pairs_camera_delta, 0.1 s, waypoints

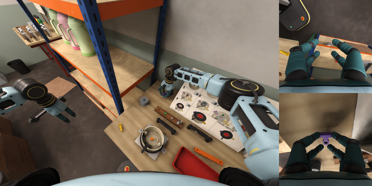R 191 10 719, -3 65 76, 62 61 -49, 24, tips 19 -19 131, 19 21 131, -19 12 129, -19 -13 129. L -386 125 507, 0 63 77, -87 -37 31, 32, tips 19 24 131, 19 -24 131, -19 -24 131, -19 24 131. Base. Camera 597, 0 -63 -77

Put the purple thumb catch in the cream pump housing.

R: position x=-36 y=+14 z=-40 rotation rx=+0.1 ry=-10.0 rz=-12.4 grip=-15 thumb thumb_x=+0 thumb_y=+5 thumb_z=-1 index index_x=+0 index_y=-7 index_z=-2 middle middle_x=+0 middle_y=+0 middle_z=+0 ring ring_x=+0 ring_y=+0 ring_z=+0 | L: position x=+0 y=-1 z=+0 rotation rx=-0.1 ry=-0.1 rz=+0.0 grip=-1 thumb thumb_x=+0 thumb_y=+0 thumb_z=+0 index index_x=+0 index_y=+0 index_z=+0 middle middle_x=+0 middle_y=+0 middle_z=+0 ring ring_x=+0 ring_y=+0 ring_z=+0 | base forward=+0 left=+0 turn_left=+0.0
